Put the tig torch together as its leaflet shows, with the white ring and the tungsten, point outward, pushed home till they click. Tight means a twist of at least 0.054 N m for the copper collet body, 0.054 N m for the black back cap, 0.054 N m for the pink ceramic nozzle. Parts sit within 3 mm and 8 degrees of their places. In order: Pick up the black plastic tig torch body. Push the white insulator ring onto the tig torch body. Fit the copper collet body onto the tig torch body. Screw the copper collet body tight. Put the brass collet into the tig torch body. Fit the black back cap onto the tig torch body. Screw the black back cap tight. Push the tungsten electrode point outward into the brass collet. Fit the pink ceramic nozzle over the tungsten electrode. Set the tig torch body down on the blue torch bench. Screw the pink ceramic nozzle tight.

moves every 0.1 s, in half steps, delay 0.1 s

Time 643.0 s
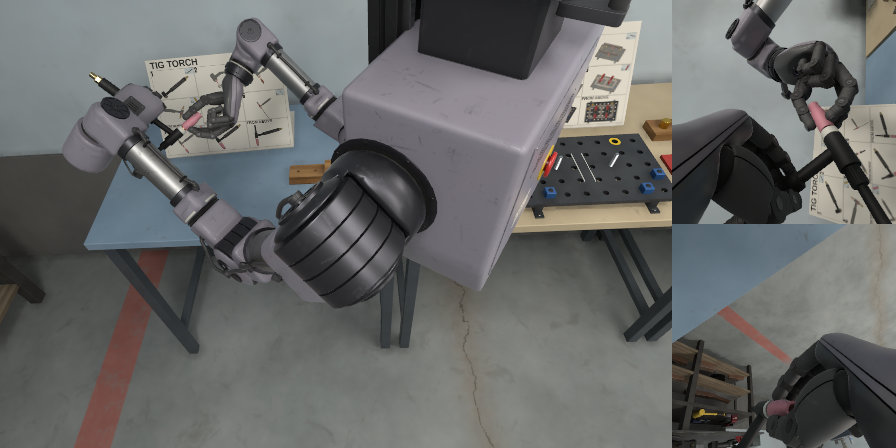C551 R409648446411503454527584454014t515532624i522561625m505560625r488543556l472540551e505650430 L389639442463561570435536433015t515469624i522439626m505440625r488440622l470445609e453647356

R499500502516494513500 Lr499504499
R497500501523492520500t500499500m500501500 Lr499504499
R497500501536486529500t500499500i500501500m500501500 Lr499504499
R498498503550480540500t500497500i500502500m500503500 Lr499504499
R495498504566472553500t500496500i500504500m500505500 Lr499504499
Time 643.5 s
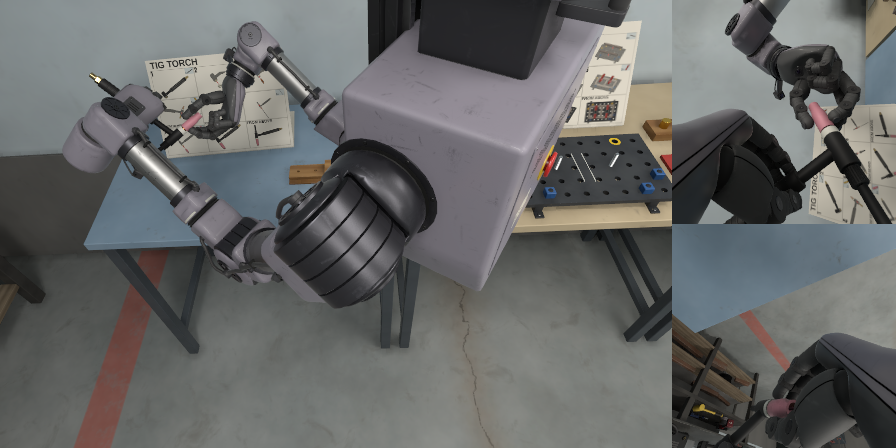C551 R409648446416499446513597478018t515530624i522564625m505562626r488543556l472540551e505651427 L389639441463561570435536433015t515469624i522439626m505440625r488441622l470445609e453647356

R495498504577468561500t500497500i500503499m500505500 L500498500r499504499
R495498504581466566500i500501500m500503500 Lr499504498
R496498502583466567500m500502500r500499503l500499503 Lr499505498
R496494502583466567500i500500501r500498506l500499504 Lr499504499
R497494501581466566500m500500499r500497507l500499504 Lr499503499
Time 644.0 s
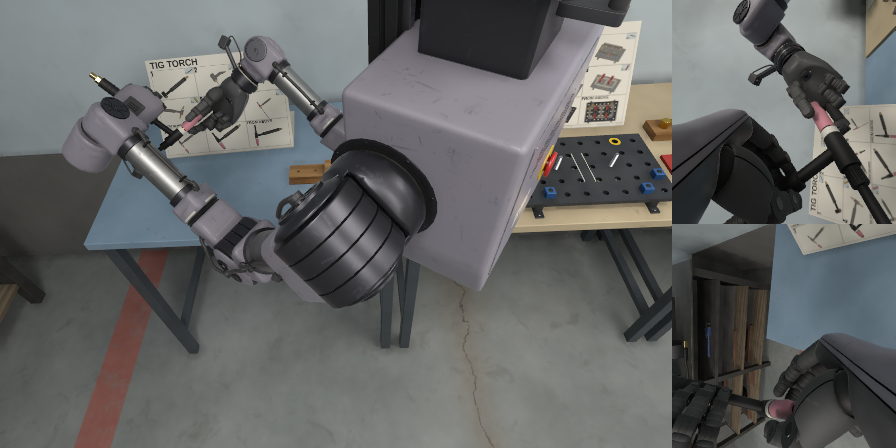C551 R408647446438505422453577543025t515527624i522566625m505567626r488542557l472539553e508655422 L389639441463561570435536433015t515469624i522439626m505440625r488441622l470445609e453647356

R497494501583466567500i500501500m500499500r500498506l500499504 Lr499504499
R498496499583466567500r500499504l500499504 Lr499504499
R499494497581466566500r500500503 Lr499504499
R501494498581466566500l500499502 Lr499504498
R502496497581466566500 Lr499505498
